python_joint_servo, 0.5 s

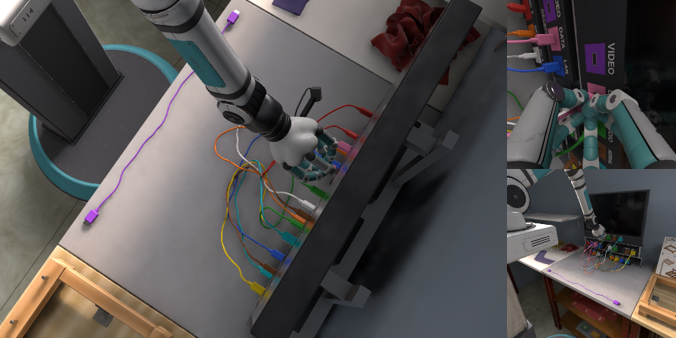R joints -2 51 104 -8 -23 67, 751 41 236, 74 8 -67, 41 -84 35, 7, tips 0 -19 144, -1 -4 135, 5 5 140, -6 7 141, -17 2 143. Torso joints 875. Base. Camera 748 -245 1274, -11 19 -98, 85 53 1
arm.servo_j([-0.038, 0.891, 1.811, -0.145, -0.400, 1.163])
arm.gripper.move(0.007)
arm.move_thumb(0.000, -0.019, 0.144)
arm.move_index(-0.001, -0.004, 0.135)
arm.move_middle(0.005, 0.005, 0.140)
arm.move_ring(-0.006, 0.007, 0.141)
arm.move_little(-0.017, 0.002, 0.143)
torso.move(0.875)
base.move(0.000, 0.000, 0.000)

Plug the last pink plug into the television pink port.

arm.servo_j([-0.039, 0.884, 1.820, -0.141, -0.402, 1.159])
arm.gripper.move(0.000)
arm.move_thumb(0.000, 0.000, 0.132)
arm.move_index(-0.005, 0.003, 0.131)
arm.move_middle(-0.006, -0.008, 0.128)
arm.move_ring(0.005, -0.008, 0.127)
arm.move_little(0.008, -0.005, 0.128)
